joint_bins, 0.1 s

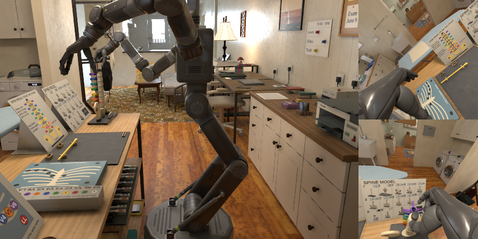R joints 48 27 9 89 28 -98 29, 550 -392 1128, 20 39 -90, 88 -47 0, 30, tips 15 17 124, 15 81 125, 6 44 74, -10 40 66, -21 39 60. L joints -17 122 20 115 92 -50 44, 418 347 1168, 0 4 -100, -100 0 0, 96, tips 15 12 123, 21 -106 124, 4 -106 125, -13 -107 122, -28 -104 102. Torso joints 366. Base. Camera 15 1517 1297, 1 -96 -27, -100 -1 -2

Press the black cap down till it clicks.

127 128 128 128 128 129 128 55 128 126 128 128 128 128 128 128 128 128 128 128 128 128 128 128 128 128 128 128 128 128 255 128 128 128 128 128 128 128 128 128 128 128 128 128 128 128 128 128 128 128
